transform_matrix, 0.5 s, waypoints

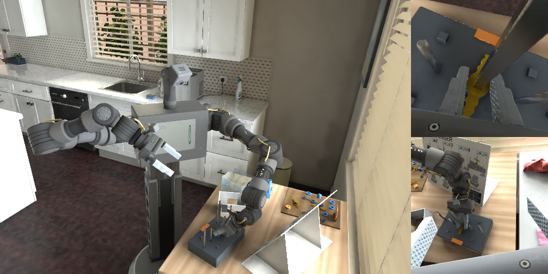R 507 -120 489, 41 71 -58, 86 -50 0, 110. L 473 96 79, -52 -45 -73, -65 76 0, 27. Base. Camera 1372 -379 1016, -83 36 -42, 38 92 4
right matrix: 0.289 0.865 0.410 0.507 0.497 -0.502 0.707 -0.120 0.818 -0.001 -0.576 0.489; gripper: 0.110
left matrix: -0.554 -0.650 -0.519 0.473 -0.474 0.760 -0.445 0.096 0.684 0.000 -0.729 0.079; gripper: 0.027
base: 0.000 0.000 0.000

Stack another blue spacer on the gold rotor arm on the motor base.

right matrix: 0.289 0.865 0.411 0.506 0.497 -0.502 0.708 -0.120 0.818 0.000 -0.575 0.490
left matrix: -0.555 -0.651 -0.519 0.472 -0.476 0.759 -0.444 0.097 0.682 0.001 -0.731 0.079; gripper: 0.042
